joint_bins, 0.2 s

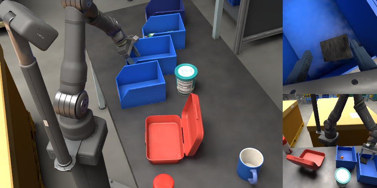R joints 8 34 104 -40 46 -68, 471 -168 64, 0 -47 -88, -100 0 0, 77. Camera -906 -539 1311, 67 17 -73, 19 -98 -6

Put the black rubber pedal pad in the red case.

129 132 131 123 122 134 178
